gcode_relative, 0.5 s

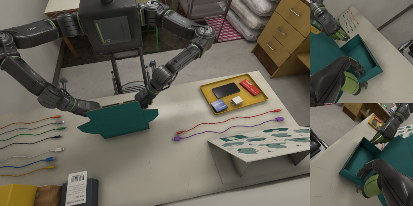R 483 -152 106, -1 -14 -99, -1 99 -14, 20, tips 14 29 125, 24 65 126, 6 64 125, -10 40 66, -22 39 59. L 467 100 98, -4 12 -99, -8 99 12, 21, tips 15 -29 125, 23 -64 125, 6 -65 126, -10 -40 67, -21 -39 59. Base. Camera 870 105 755, -52 5 -85, 17 98 -5

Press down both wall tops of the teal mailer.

T1 G91 G1 X-1.4 Y1.0 Z-25.7 A0.0 B0.0 C0.0 S20.4
T2 G91 G1 X3.2 Y-1.7 Z-15.0
